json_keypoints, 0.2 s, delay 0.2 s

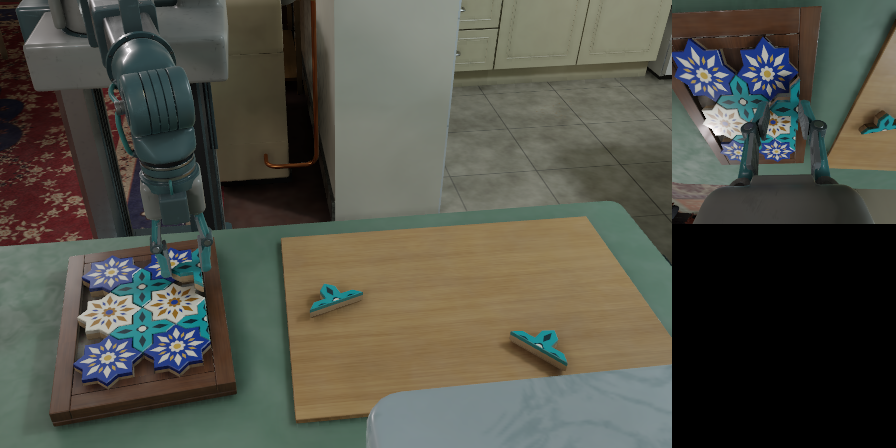R 639 160 68, 0 0 -100, -11 99 0, 38. Camera 1363 269 637, -80 10 -59, 13 99 0
{"arm": {"points": [638.9, 159.7, 188.1, 641.8, 131.3, 68.0, 635.6, 188.6, 68.1]}}

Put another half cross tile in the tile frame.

{"arm": {"points": [638.9, 159.6, 180.9, 641.2, 135.9, 60.8, 636.1, 184.0, 61.0]}}
